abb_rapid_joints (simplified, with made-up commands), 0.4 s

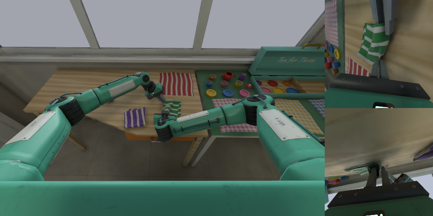R joints 66 18 -110 105 1 -86 -67, 582 -12 770, 85 -1 -52, 5 100 6, 15. L joints 63 19 -78 66 95 -60 -144, 677 -8 768, -4 -57 -82, 0 82 -57, 4. Torso joints 611. Base. Head 0 52. Camera 131 0 1395, 61 0 -79, 0 -100 0
T_ROB_R: MoveAbsJ [65.8,18.2,-109.9,104.8,0.5,-86.0,-66.9], v10, fine, tool0;
T_ROB_R: g_MoveTo 14.5;
T_ROB_L: MoveAbsJ [63.1,18.9,-78.2,66.0,94.8,-60.4,-144.4], v10, fine, tool0;
T_ROB_L: g_MoveTo 3.5;
Set_torso [611.5];
Set_base [0.0,0.0,0.0];
Set_head [-0.1,52.0];

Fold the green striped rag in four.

T_ROB_R: MoveAbsJ [65.5,18.1,-110.9,108.2,0.0,-89.5,-65.9], v60, fine, tool0;
T_ROB_L: MoveAbsJ [63.1,18.9,-78.1,66.0,94.9,-60.4,-144.4], v10, fine, tool0;
T_ROB_L: g_MoveTo 0.0;
